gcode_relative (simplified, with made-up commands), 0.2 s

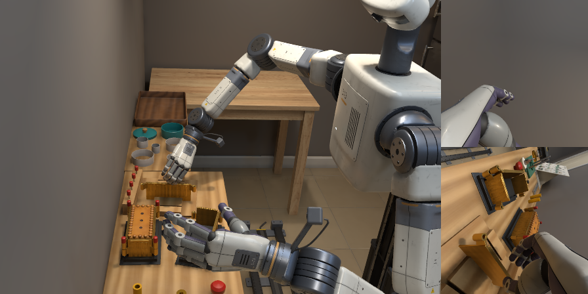R 549 -384 108, 53 -10 -84, 8 99 -7, 27, tips 16 26 124, 22 68 125, 4 68 125, -12 68 121, -27 71 109. L 518 317 474, 52 -85 3, -84 -52 -19, 96, tips 15 12 123, 21 -106 124, 4 -106 125, -13 -107 122, -28 -104 102. Base. Camera 575 958 953, -12 -87 -47, -99 11 6

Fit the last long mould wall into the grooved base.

T1 G91 G1 X0.0 Y-0.7 Z-0.6 A0.1 B0.0 C0.1 S28.1
